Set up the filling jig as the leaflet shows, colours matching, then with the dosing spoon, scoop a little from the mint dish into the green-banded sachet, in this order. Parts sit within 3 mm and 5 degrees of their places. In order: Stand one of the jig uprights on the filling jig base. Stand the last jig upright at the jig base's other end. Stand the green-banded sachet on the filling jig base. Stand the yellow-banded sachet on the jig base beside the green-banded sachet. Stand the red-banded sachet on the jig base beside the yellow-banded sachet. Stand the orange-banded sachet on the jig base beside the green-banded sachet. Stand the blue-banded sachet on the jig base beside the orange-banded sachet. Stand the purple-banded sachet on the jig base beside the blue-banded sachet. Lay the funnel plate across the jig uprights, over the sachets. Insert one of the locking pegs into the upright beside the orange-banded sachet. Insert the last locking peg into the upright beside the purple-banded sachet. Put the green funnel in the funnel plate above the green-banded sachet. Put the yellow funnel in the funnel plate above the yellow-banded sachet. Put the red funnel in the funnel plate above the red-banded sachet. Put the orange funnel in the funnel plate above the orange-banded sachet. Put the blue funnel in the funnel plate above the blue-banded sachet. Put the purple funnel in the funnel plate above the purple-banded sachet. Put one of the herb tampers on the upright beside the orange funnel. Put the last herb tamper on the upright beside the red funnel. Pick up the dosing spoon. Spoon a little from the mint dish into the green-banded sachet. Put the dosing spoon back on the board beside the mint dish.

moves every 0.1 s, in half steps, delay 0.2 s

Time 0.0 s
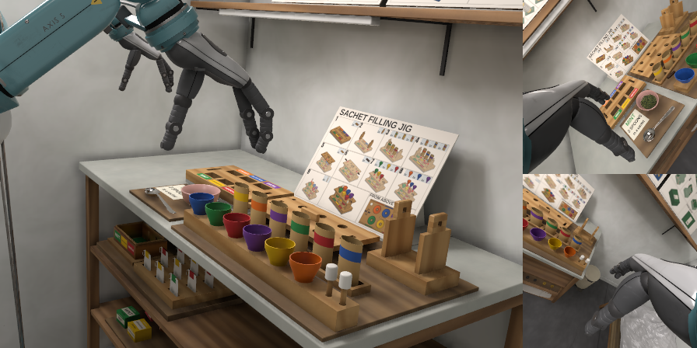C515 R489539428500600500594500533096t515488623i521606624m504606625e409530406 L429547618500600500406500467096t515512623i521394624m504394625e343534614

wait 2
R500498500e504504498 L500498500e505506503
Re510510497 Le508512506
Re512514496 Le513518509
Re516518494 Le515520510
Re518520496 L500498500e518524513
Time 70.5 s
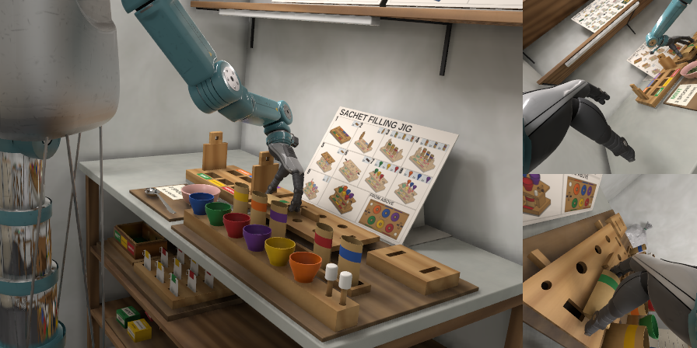C515 R520608589477596484556499417096t515488623i522606624m504606625e475539562 L381566671549586514418551476096t515512623i521394624m504394625e289540608

Re467514523
R500500500e474508519
Re487504511
hold
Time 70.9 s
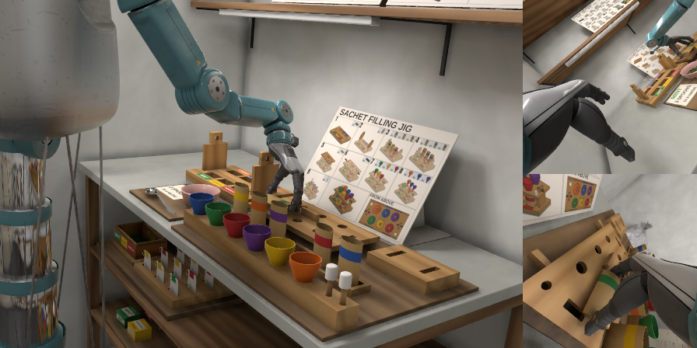C515 R520608589477596484556500417096t515488623i522606624m504606625e468542566 L381566671549586514418551476096t515512623i521394624m504394625e289540608

hold
hold
R500482500
R501464498
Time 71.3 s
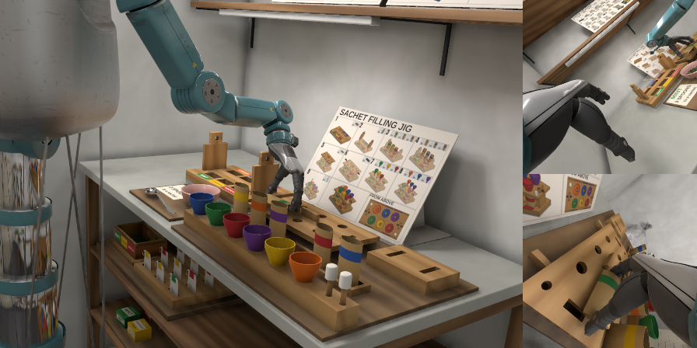C515 R520608589478596484556499417096t515488623i522606624m504606625e468542566 L381566671549586514418551476096t515512623i521394624m504394625e289540608

R501450496503502502500
R503448492508502506500t500503501i499497501m500497500
R507462490514502508500t500509501i499492501m500491500
R509478487519504511500t500513501i500488501m500488500
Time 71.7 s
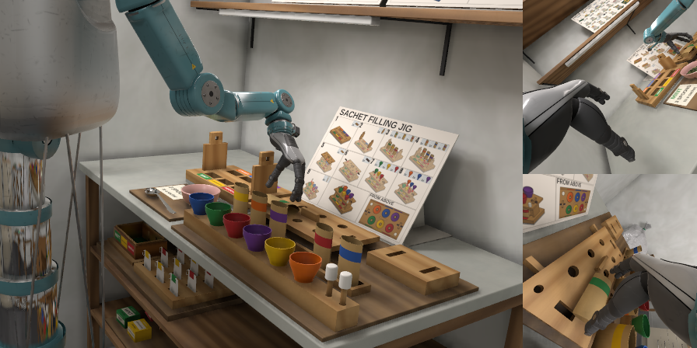C515 R520598588476596487555502417096t515488623i522606624m504606625e468543562 L381566671550586514418551477096t515512623i521394624m504394625e289540608

R510492485521504512500t499512500i500488500m500488500
R512500484521504512500t499511500i500489500m500488500
R512504484521504512500t500512500i500488500m500488500
R510504485522504513500t500513500i500488500m500488500
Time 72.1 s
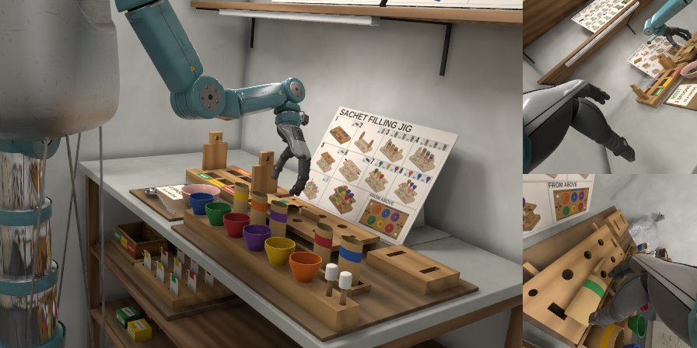C515 R522596586468595502552519417072t515503624i521590625m504591625e469544558 L381566671550586514418551477096t515512623i521394624m504394625e289540608

R510504485522504513500t500512500i500489500m500488500
R510504483521504512500t500510500i500488500m500488500
R510506483521504512500t500509500i500488500m500488500
R510506485522504511500t500509500i500489500m500489500
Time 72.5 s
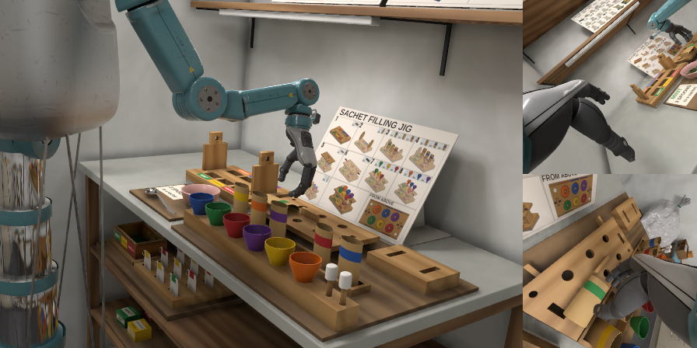C515 R524596583460590518547537420043t515518625i521576626m504576625e470544554 L381566671550586514418551477096t515512623i521394624m504394625e289540608

R510504485522504511500t500509500i500494500m500495500
R510504485521502512500t500504500i500496500m500496500
R510506485521502512500t500504500
R510506485524504512500t501506498i500495498m500497499
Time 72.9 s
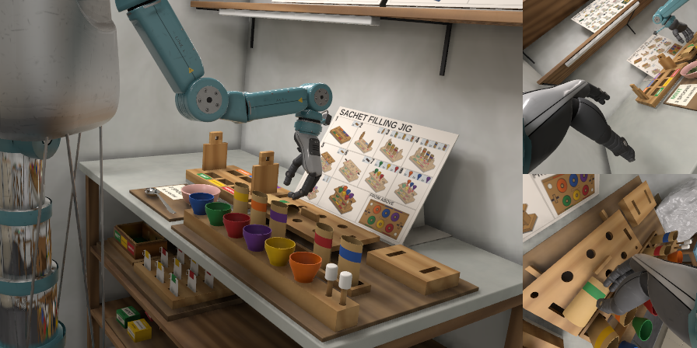C515 R526597581453582533541554426024t515527625i521565626m504566625e472543551 L381566671550586514418551477096t515512623i521394624m504394625e289540608

R510506483522504513500t500502500i500499500m500499500
R509506484521504512500i500501500
R509510487517504510500
R508514489516504509500
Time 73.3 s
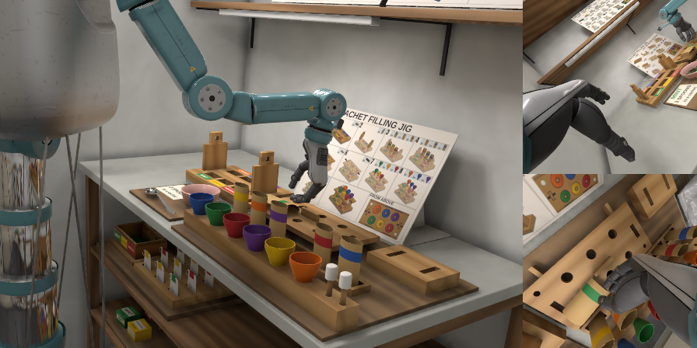C515 R528598578446570547533569435019t515530624i521563625m504564625e475542549 L381566671550586514418551477096t515512623i521394624m504394625e289540608

R505514493511502505500
R502512497
R501510498502500501500
R500508500
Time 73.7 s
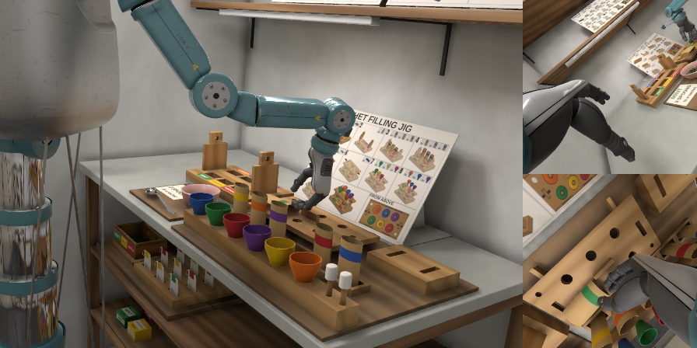C515 R529600577444564553529575441020t515529625i521564625m504564625e478540548 L381566671549586514418551477096t515512623i521394624m504394625e289540608

hold
hold
hold
R497512500
R497522500498500499500
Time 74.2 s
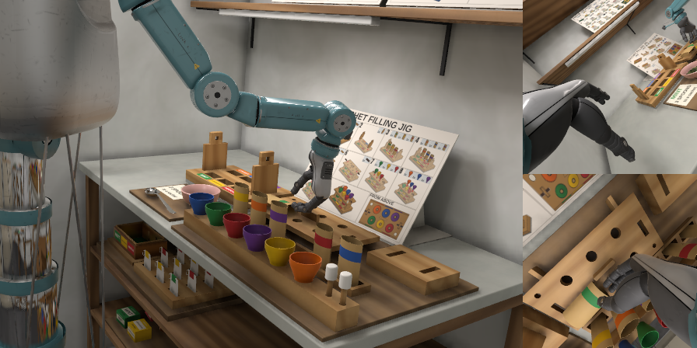C515 R529601577444563554528576441020t515529625i521564625m504564625e478540548 L381566671549586514418551477096t515512623i521394624m504394625e289540608

R495524504
R493518507499498502500
R490510510
R491504513
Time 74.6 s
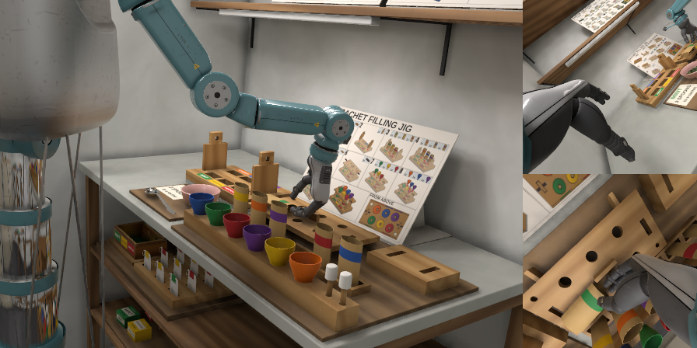C515 R528606577444563553529575440020t515529625i521564625m504564625e478540549 L381566671549586514418551477096t515512623i521394624m504394625e289540608

R488502516
R490500515
R493498510
hold
